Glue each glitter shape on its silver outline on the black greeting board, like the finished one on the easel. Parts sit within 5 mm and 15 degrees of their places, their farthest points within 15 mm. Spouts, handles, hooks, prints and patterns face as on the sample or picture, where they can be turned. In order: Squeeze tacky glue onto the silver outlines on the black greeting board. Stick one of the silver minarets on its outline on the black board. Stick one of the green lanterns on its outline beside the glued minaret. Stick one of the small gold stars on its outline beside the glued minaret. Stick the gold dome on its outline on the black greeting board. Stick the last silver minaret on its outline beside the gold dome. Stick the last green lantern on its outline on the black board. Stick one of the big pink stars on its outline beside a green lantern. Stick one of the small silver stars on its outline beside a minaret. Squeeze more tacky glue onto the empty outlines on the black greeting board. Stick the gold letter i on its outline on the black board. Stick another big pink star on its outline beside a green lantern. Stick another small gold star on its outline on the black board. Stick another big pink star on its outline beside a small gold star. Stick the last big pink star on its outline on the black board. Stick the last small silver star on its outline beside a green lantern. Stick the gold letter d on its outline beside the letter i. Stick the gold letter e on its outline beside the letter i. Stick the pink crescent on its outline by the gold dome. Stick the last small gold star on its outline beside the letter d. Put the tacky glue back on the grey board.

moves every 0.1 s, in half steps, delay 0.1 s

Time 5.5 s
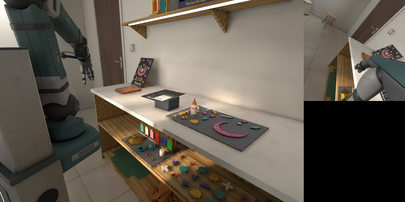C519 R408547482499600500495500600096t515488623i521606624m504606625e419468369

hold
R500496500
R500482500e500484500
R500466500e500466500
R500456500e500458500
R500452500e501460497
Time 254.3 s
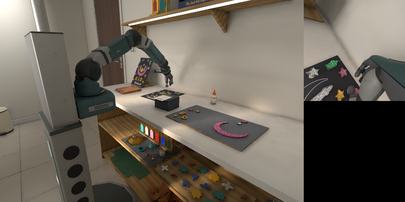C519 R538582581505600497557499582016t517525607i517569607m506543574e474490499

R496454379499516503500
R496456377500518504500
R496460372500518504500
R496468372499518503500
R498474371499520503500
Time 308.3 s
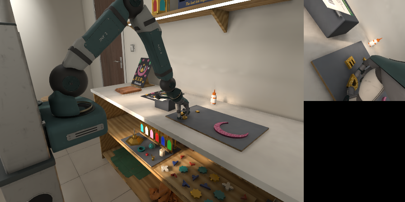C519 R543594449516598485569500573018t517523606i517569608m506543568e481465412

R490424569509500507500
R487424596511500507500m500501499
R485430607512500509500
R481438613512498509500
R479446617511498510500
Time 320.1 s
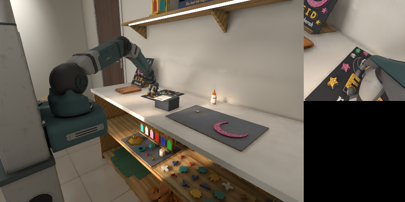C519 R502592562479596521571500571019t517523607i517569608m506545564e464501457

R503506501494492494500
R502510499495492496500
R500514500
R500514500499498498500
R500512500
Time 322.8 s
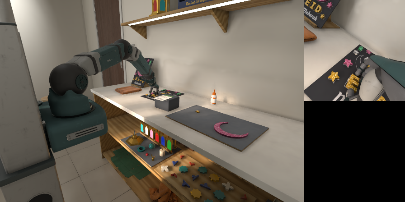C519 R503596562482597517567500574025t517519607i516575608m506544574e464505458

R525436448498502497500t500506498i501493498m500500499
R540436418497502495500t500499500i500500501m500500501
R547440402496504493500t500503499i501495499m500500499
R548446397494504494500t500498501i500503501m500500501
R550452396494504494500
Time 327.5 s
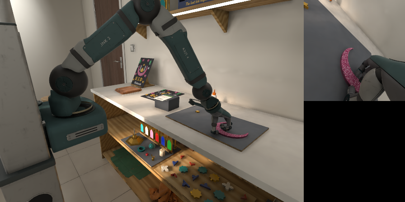C519 R576596408504599487594500533015t517526607i517568608m506544575e495473393

Rt500500499i500497499m500500497
Rt500501499
Rt501504499i501497499m500500497
Ri501497499m500500497
Ri501496499m500500497
Rt500503499m500500497
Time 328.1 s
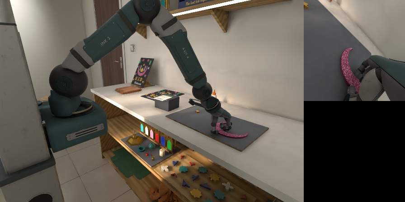C519 R576596408504599487594500533015t517526606i518567608m506544571e495473393

R499486505m500500497
R497460511502500499500m500500497
R487446536504498500500
R471452576505492501500m500501498
R462462604507488503500
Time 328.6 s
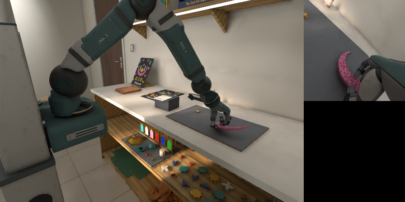C519 R575589411505599489594499534014t517526606i518567608m506544566e491468394

R459466615508488502500
R458468618508486502500
R457468619508486502500
R458468621508486502500
R457466619509488504500
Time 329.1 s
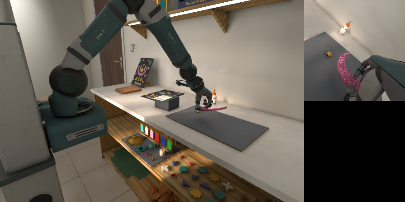C519 R564579442504600496589498545014t517526606i518567608m506545565e482463404

R455466620508488505500
R457468619508488505500
R455472620508488505500
R455476620508488505500
R456482622508488505500
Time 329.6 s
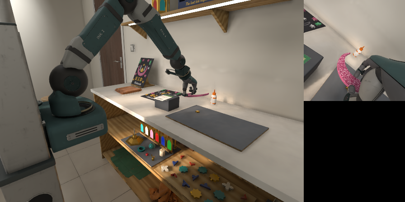C519 R553570473500600503583498555014t517526606i518567608m506545565e475462414

R456488622508490505500
R454494623508490505500
R453502621508490505500
R453510621508492505500
R455518620508492505500
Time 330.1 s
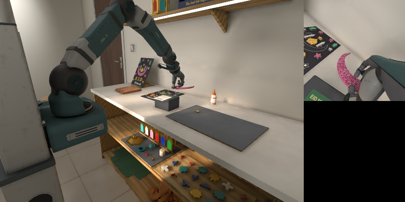C519 R541568506495600508577499563014t517526606i518567608m506545565e473468427

R454524618508494505500
R456532617508494505500
R457538616506494506500
R458540613506496506500
R460540605506498506500
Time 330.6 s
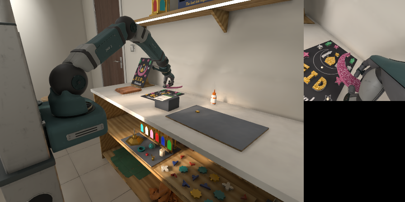C519 R529575539489598513573500568014t517526606i518567608m506545565e472485444

R465536590506498506500
R475534568
R486536543505500501500
R493528523
R496512509
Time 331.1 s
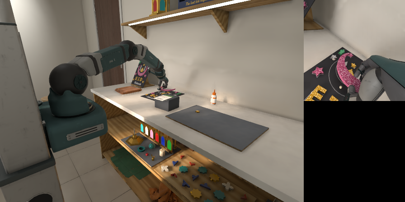C519 R521585560484597516572500570014t517526606i518567608m506545565e471508455

hold
hold
hold
R498504501496494498500
R492506502494490494500
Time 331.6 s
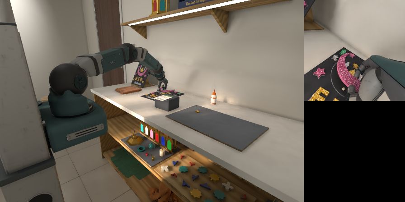C519 R520587562484597517571500570014t517526606i518567608m506545565e471510456

R492512502495492496500
R496514500
R498516501499498498500
R500516500
R500516500
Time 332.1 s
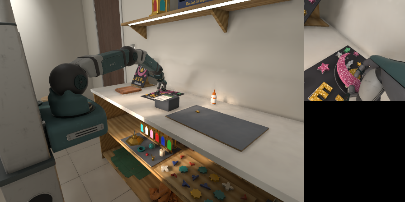C519 R519590562486598513567500574014t517526606i518567608m506545565e470513457

R500516500500500500500
R500516500
R500516500
R500512500
R500508500
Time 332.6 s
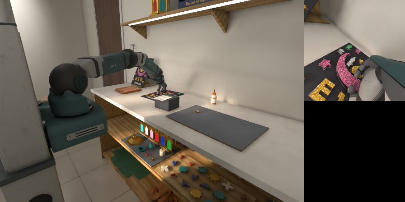C519 R519595562486598513567500574014t517526606i518567608m506545565e471516457

hold
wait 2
Rt500501500i500497499
Rt500500499i500499500
Rt500498500i500502500
Rt500495501i500505500
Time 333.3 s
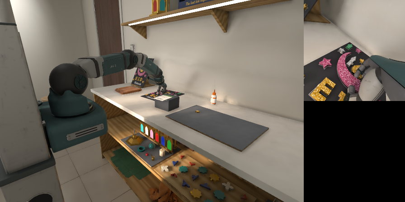C519 R519596562486598513567500574015t517526607i517567608m506545565e471517457

Rt500496500
Rt499498500m500499504
Ri499502500m500499505
hold
hold
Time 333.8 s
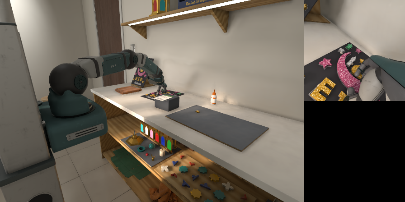C519 R519596562486598513567500574020t517522606i517571608m506544568e471517457

hold
R504472495t501505500i501495500m500500505
R511446484499500498500
R534436452497500495500i501495500
R557444420494502494500i500497500m500500501
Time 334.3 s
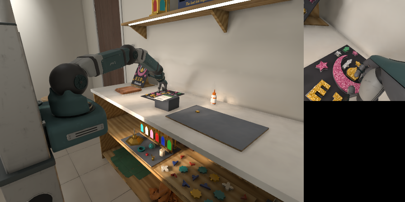C519 R521588559487598512567500574014t517526607i518568608m506544574e471511456

R565446403493502492500t500501500
R565448398493502492500t500497500
R563448399493504492500t500502499i501495498m500500499
R565450398493504492500t500501500i500499500m499500500
R565460394491504493500t500504499i500496499m500500499
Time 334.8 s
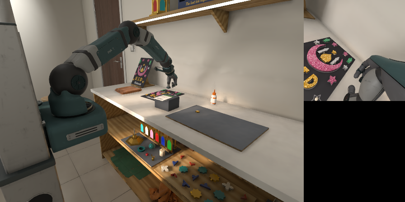C519 R539574533495600508569498572011t517527606i518564607m506544574e475487443

R563472390491504493500t500501500i499502501m500500501
R562488386491506493500
R559504384491506493500m500500501
R554522384491506493500i500501500
R548540385491506493500
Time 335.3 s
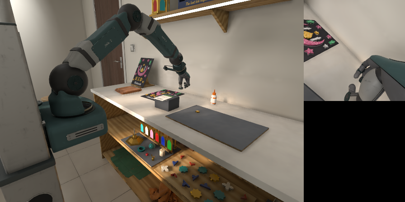C519 R555570502501600501573498569010t517529606i517565608m506544575e479474429

R543554388491506493500
R540560392492506495500
R535558407491504496500
R529552424493502497500
R519544447496502498500
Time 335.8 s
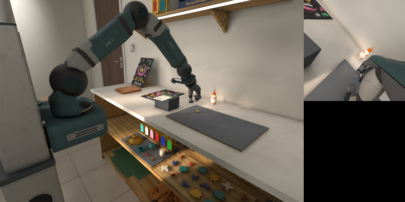C519 R565585475506600493576500565010t517529606i518565608m506544575e486474420

R511536468497502499500
R505522485
hold
R502500499
hold
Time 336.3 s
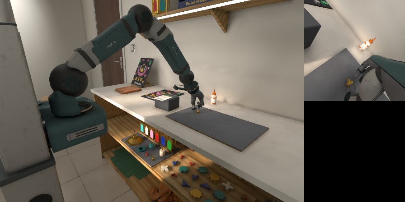C519 R567591469507599491577500564010t517529606i518565608m506544575e489477419

hold
hold
R499506498
R500514500
R500518500
R500516500502502499500
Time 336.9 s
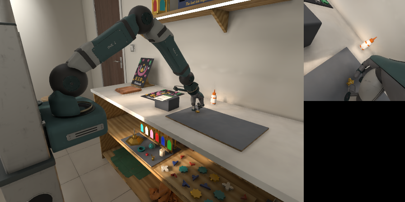C519 R567593469507599491577501564010t517529606i518565608m506544575e490478419

R502514499
R502510499500500500500
R500506500
hold
hold
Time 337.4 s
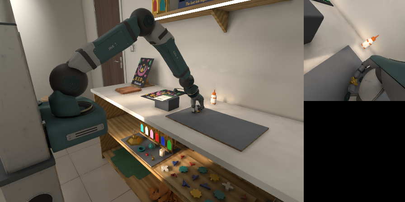C519 R567596469507599492577500564010t517529606i518565608m506544575e491480420

hold
Rt500505500i500495500
hold
Ri500495500
Ri501495500
Rt500499500i500499500
Rt500499499i500498498m500500499
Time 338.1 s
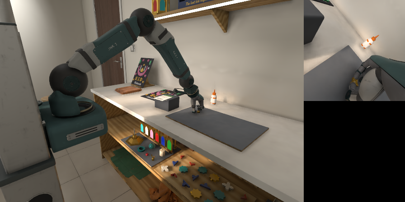C519 R567596469507599492577500564004t517533606i518560608m506543575e491480420

Rm500500497
Rt500502499i500497499
Ri500498500m500500497
Rm500500497
Rm500500497
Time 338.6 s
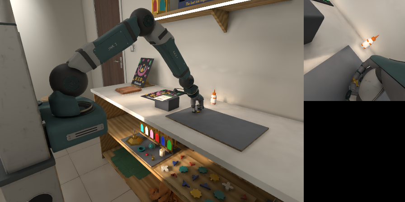C519 R567596469507599492577500564003t517533606i518559608m506544572e491480420

R500484500
R500454500
R498420504i501497499m500500499
R494390510501500502500
R479390531502498503500
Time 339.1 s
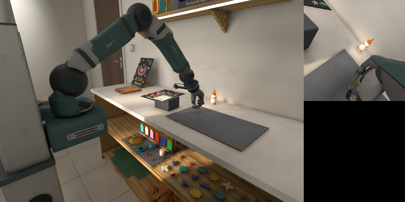C519 R567586469507599492577500564002t517534606i518559608m506544569e488475418

R455414562504490502500
R438442588503484501500
R430466602501482502500
R426484607502482503500
R424494611502482503500
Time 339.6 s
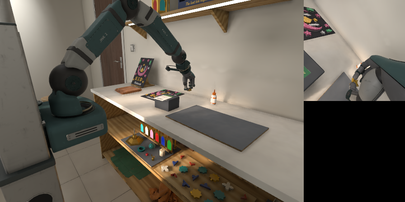C519 R555566487506600495570500571003t517534606i519559608m506544568e476466419

R424500611501480502500t501502499i500497499
R423504609501482502500m500500499
R423510609502482503500t501503499i500496498
R423516609504484502500
R429536600504486502500t500502499i500497499
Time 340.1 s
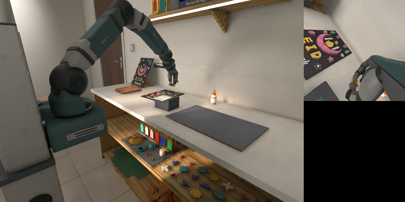C519 R535566516504600496557501582002t518533606i518558608m506544567e471471432

R439564585503488501500t500503499
R457582561501492502500i501496498m500501499
R476590530t500504498m500501498
R490582511503500501500
R495562503t500503498
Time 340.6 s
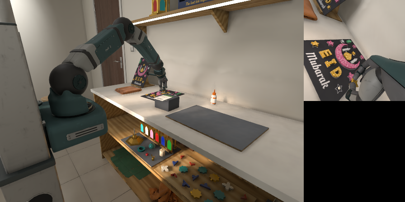C519 R521583536503600498549501587003t518533606i518558608m506544566e470485445

R498538501t500502499i500498499
R500516500m500499501
Rm500499502
hold
hold
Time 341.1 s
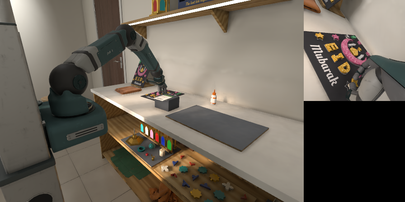C519 R521593536503600499549500587002t518533606i518558608m506544567e471490448

R498506501499498498500
R497512499499496498500
R497514499499496498500
R498514501
R500512500
R500510500
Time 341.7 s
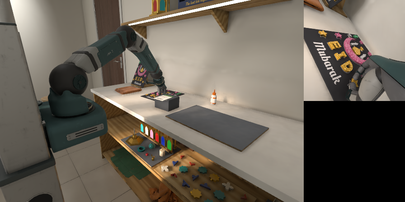C519 R520595536504600498547500588002t518533606i518558608m506544567e471491449

R500506500
hold
hold
Rt500501500i500498499
Rt500500501i500499500
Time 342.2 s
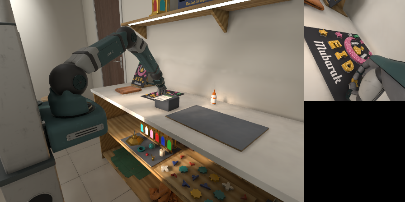C519 R520596536504600498547500588002t518534606i518558608m506544567e471492449

Rt500497501i500502500
Rt500495502i499504500
hold
Rt500499499i499504500
Rm500500503
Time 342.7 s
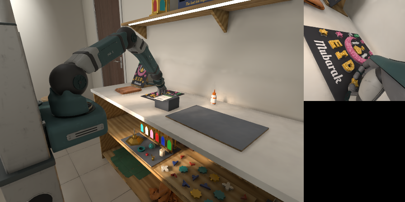C519 R520597536504600498547500588008t518530607i518562609m506544567e471492449

Rt500501499i500501499m500500505
Rm500500505
Rm500500504
hold
Rm500500502
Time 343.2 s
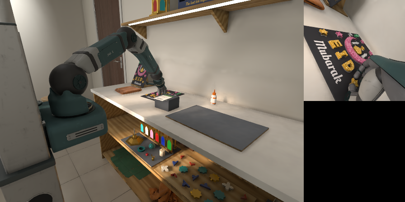C519 R520597536504600498547500588008t518530606i518564608m506543573e471492449

hold
R500488500
R500466500
R499456498
R500458500
R502472499
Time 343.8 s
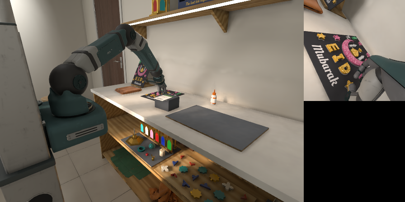C519 R520591536504600498547500588008t518530606i518564608m506543574e470489447

hold
hold
hold
Rt500499501i500501502
Rt500493508i499509511m499501509
Rt501478517i498524517m498513534
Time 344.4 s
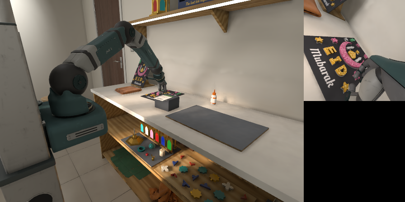C519 R520587536504600498547500588009t518530607i518565609m506543574e470487447

Rt500468517i502534514m498544548
Rt499468509i504531505m498558540
Rt498476501m499552519
Rt497488498i503508499m500525502
Rt498494499m500511500
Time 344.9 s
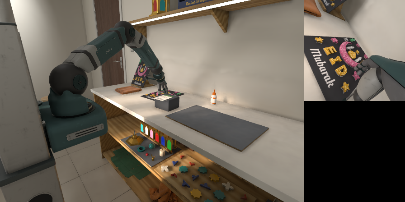C519 R520587536504600498547500588096t517491624i520604624m504600626e470487447

hold
Rm500503500
R502484499500502500500t500516501i500488501m500488499
R503458498503504501500
R514434489509514504500t500514501i500487501m500488500
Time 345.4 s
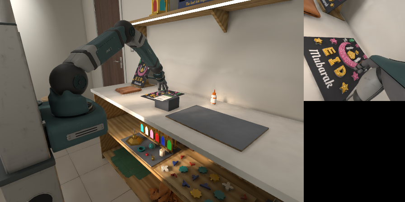C519 R521585536504600498547500588089t515495624i521599626m504600625e470486446

R531420477520528509500t500504500i500496500
R544422469528538511500t500502500i500495500m500495500
R553430464528540511500t500505500i500499500m500499500
R563448458528540511500t500515500i500493501m500497500
R569472452529538510500t500505500i500497500
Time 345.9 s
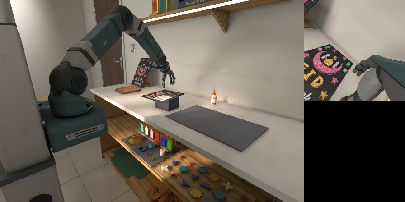C519 R531565530498598520572488569069t515506625i521590626m504591625e469474436

R574492449528538509500t500496500i500499500
R578508447529538510500i500502499
R578520447529538510500
R576530448531536509500
R576534448533536508500
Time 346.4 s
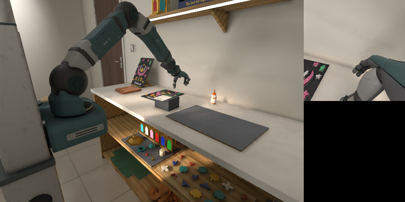C519 R551565517501588547592482533068t515505625i521588625m504589625e475472430

R575536446535536507500
R577538445535534507500
R578538447535532507500
R579538446537532508500
R580536443539532507500
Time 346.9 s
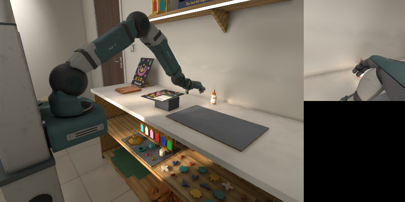C519 R572575504513569571599485496069t515505625i521588625m504589625e487481427

R582530442540530504500
R583524439540528504500
R580520450537524504500
R573516470534520503500
R556514497524512502500
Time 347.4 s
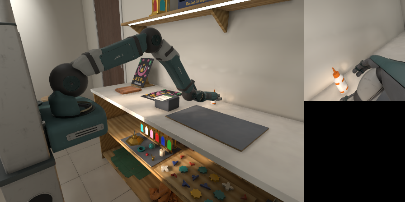C519 R594581491531541586594497467069t515505625i521588625m504589625e499496424

R535514519512504500500
R516512523
R506506510500500500500
hold
hold
